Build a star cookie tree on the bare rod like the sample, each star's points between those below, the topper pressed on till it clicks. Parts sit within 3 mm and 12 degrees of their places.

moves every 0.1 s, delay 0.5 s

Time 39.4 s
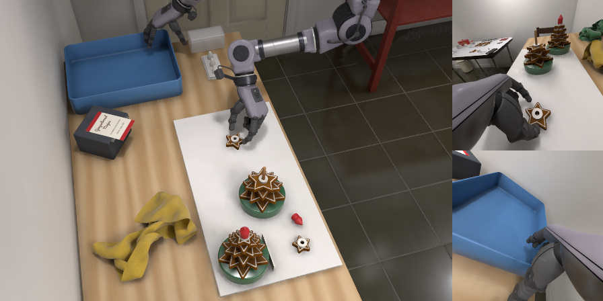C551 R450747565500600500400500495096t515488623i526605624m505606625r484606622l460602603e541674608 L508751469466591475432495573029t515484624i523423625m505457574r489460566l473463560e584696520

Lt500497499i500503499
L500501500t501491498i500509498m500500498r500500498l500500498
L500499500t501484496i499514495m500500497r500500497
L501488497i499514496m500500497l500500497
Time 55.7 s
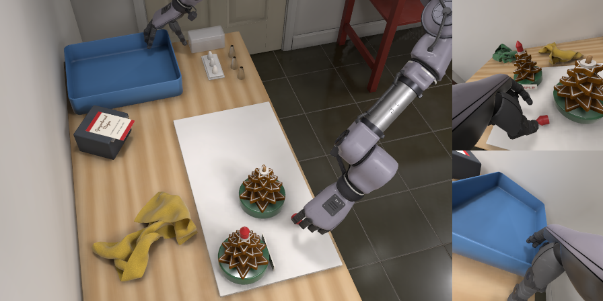C551 R450747565500600500400500494096t515488623i526605624m505606625r484606622l460602603e541674608 L546741396480594528572495569019t515477625i522430626m505456575r489460566l473462559e611643449

L500509500t500494500i499507500
L500504499t500495500i499507500
Lt500495500i499507500
Lt500496499i499506498m500500499
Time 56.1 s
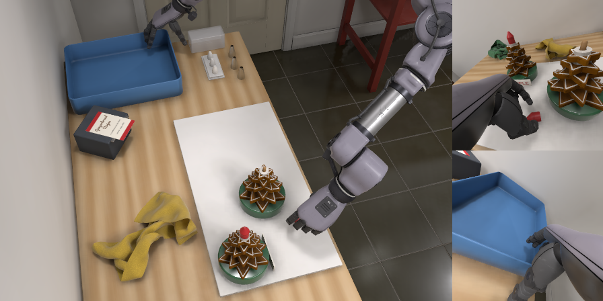C551 R450747565500600500400500494096t515488623i526605624m505606625r484606622l460602603e541674608 L543750400481594528572494569018t515476625i522431626m505456575r489460566l473462559e609653453

Lt501489496i499511495m500500497r500500497l500500498
Lt502482493i499516492
L501499500t503481494i499516493m500500497r500500497l500500497
L500489500498500498500i499517493m500500497r500500497
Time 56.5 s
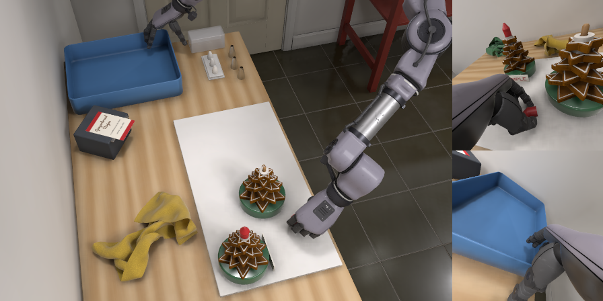C551 R450747565500600500400500495096t515488623i526605624m505606625r484606622l460602603e541674608 L543754400480594528572494569007t515470625i522438627m505456575r489460566l473462559e607658456

L499480501496499496500m500500497r500500497l500500498
L498480502495499495500m500500497r500500497l500500498
L495485505494499495500m500500497r500500497l500500498
L493487506493499495500
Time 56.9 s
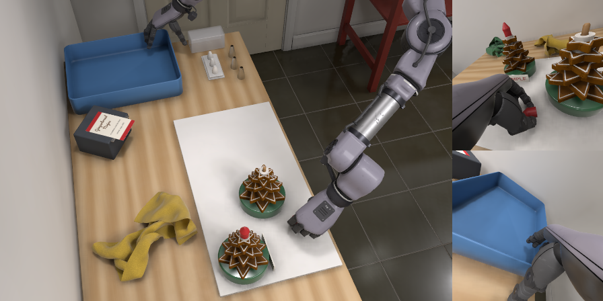C551 R450747565500600500400500494096t515488623i526605624m505606625r484606622l460602603e541674608 L543754400481594528572494569005t514468624i522441625m505456572r489460564l473462558e607658456

L492486508492498493500m500500497r500499497l500499498
L491484507489498491500
L491481508487497490500m500500497l500499498
L490479508486497489500t505482494r500499499l500499498
